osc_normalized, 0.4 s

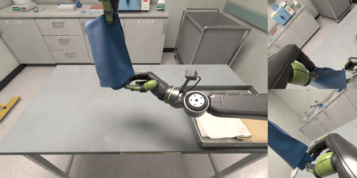R 441 19 1042, -5 100 -9, 100 5 1, 11, tips 16 32 124, 24 60 125, 7 56 126, -10 40 66, -22 39 60. L 458 52 1249, 1 0 -100, -97 25 -1, 0, tips 13 -36 125, 17 -51 125, 6 -50 126, -10 -43 56, -22 -42 51. Base. Head 0 44. Camera 105 -1 1342, 72 0 -70, 0 -100 0

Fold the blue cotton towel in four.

[0.000, 0.000, 0.000, 0.000, 0.000, 0.000, 1.00, 0.000, 0.030, 0.000, 0.000, -0.030, 0.001, 0.000, -0.046, -0.005, 0.000, 0.000, 0.000, 0.000, 0.000, 0.000, 0.000, 0.000, 0.000, 0.000, 0.000, 0.000, 1.00, 0.000, 0.000, 0.000, 0.000, 0.000, 0.000, 0.000, 0.000, 0.000, 0.000, 0.000, 0.000, 0.000, 0.000, 0.000, 0.000, 0.000, 0.000, 0.000, 0.000]
